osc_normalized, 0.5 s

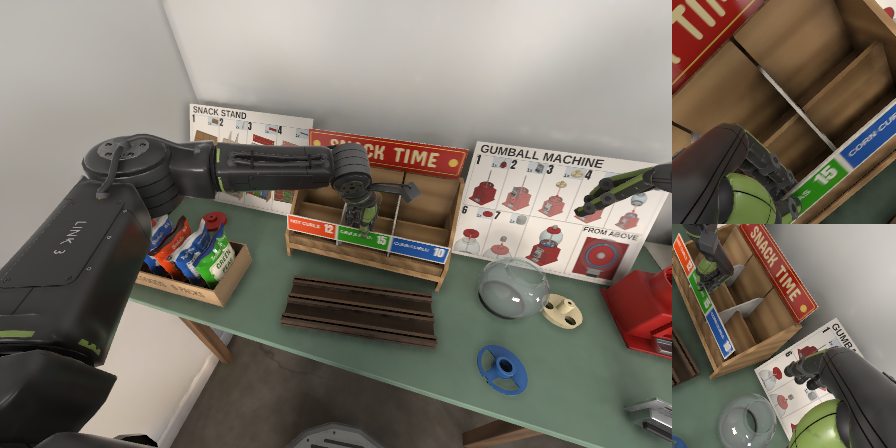R 378 -323 336, 0 1 -100, 89 46 0, 96, tips 15 -12 123, 21 106 124, 4 106 125, -13 107 122, -28 104 102. L 527 8 138, -16 2 -99, -95 26 16, 0, tips 16 -38 124, 21 -51 126, 4 -50 125, -13 -47 122, -27 -49 109. Base. Head 9 45. Camera 103 10 582, 70 11 -71, 16 -99 0

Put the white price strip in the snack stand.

[0.000, 0.000, 0.000, 0.000, 0.000, 0.000, -1.00, 0.000, 0.000, 0.000, 0.000, 0.000, 0.000, 0.000, 0.000, 0.000, 0.000, 0.000, 0.000, 0.000, 0.000, 0.000, -0.005, 0.004, -0.179, -0.033, -0.050, -0.013, 1.00, 0.000, 0.000, 0.000, 0.000, 0.000, 0.000, 0.000, -0.005, 0.007, 0.000, 0.000, 0.000, 0.000, 0.000, 0.000, 0.000, 0.000, 0.000, 0.000, 0.000]
